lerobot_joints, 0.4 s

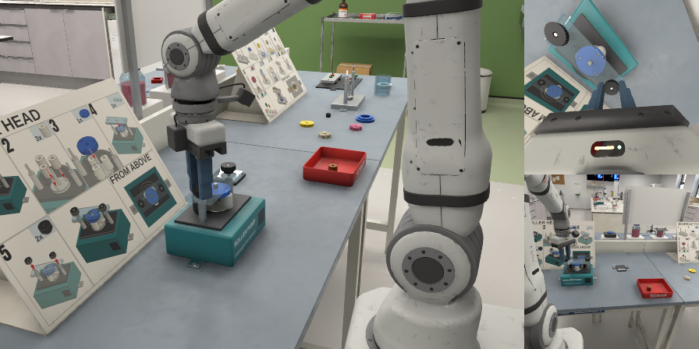R joints 9 1 120 0 59 122, 435 -59 129, 0 0 -100, -76 65 0, 26. Torso joints 391. Camera 103 647 484, 28 -88 -39, -95 -30 -1
{"j1.pos": 8.8, "j2.pos": 0.8, "j3.pos": 120.2, "j4.pos": -0.1, "j5.pos": 59.2, "j6.pos": 121.6, "grip.pos": 24, "t1.pos": 391.3}

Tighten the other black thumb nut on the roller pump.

{"j1.pos": 8.7, "j2.pos": 0.7, "j3.pos": 120.3, "j4.pos": -0.3, "j5.pos": 59.0, "j6.pos": 161.4, "grip.pos": 0, "t1.pos": 391.2}
